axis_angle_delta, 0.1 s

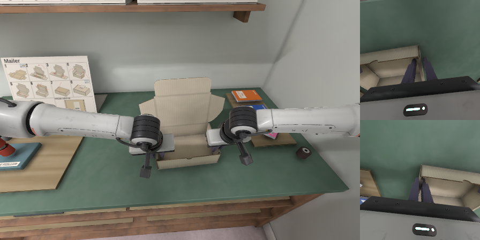R 489 -160 47, 34 3 -94, -9 100 0, 8. L 465 75 49, 35 3 -94, -8 100 0, 26. Base. Camera 151 -3 538, 72 -3 -69, -3 -100 0

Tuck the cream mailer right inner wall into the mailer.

right position: -0.1 -0.1 -0.6; rotation: 0.92 0.06 -0.38 0.3; gripper: 0.0
left position: -1.0 -0.5 3.2; rotation: -0.42 0.90 -0.05 1.1; gripper: 0.0
base: 0.0 0.0 0.0
